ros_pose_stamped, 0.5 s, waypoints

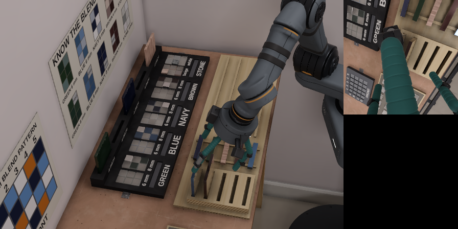R 506 148 146, 38 -11 -92, -68 -71 -19, 128. Base. Camera 562 1156 1309, 3 -71 -70, -100 2 -6
pose: {position: {x: 0.5063, y: 0.1476, z: 0.1456}, orientation: {x: -0.904, y: 0.379, z: -0.199, w: 0.021}}
gripper: {position: 0.1279}
base: {forward: 0.0000, left: 0.0000, turn_left: 0.000}

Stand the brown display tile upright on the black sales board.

pose: {position: {x: 0.4854, y: 0.1556, z: 0.1129}, orientation: {x: -0.905, y: 0.380, z: -0.191, w: 0.020}}
base: {forward: -0.0001, left: 0.0002, turn_left: 0.000}
